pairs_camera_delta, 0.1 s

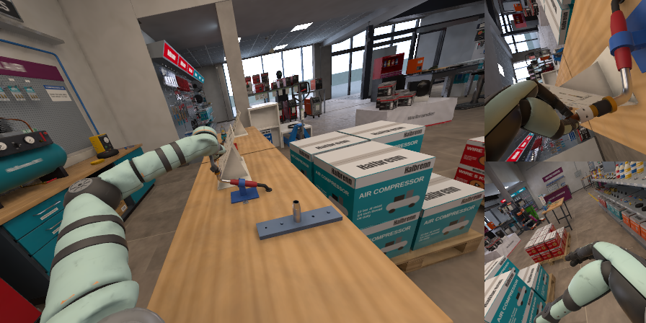R 360 64 -80, 19 -4 98, 98 2 -19, 81, tips 13 -10 103, 18 89 104, 3 90 105. L -122 -10 688, -45 45 77, -66 40 -63, 0, tips 14 -32 104, 14 -48 105, 6 -37 53. Base. Head 47 12. Camera 438, -19 -91 -37

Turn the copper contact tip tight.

R: position x=+1 y=+0 z=+0 rotation rx=+0.1 ry=+0.0 rz=+0.0 | L: position x=+0 y=+0 z=+0 rotation rx=+1.4 ry=+9.1 rz=+3.8 grip=+1 thumb thumb_x=+2 thumb_y=-27 thumb_z=-13 index index_x=+5 index_y=+27 index_z=-15 middle middle_x=+0 middle_y=+1 middle_z=+1 | base forward=+0 left=+0 turn_left=+0.0
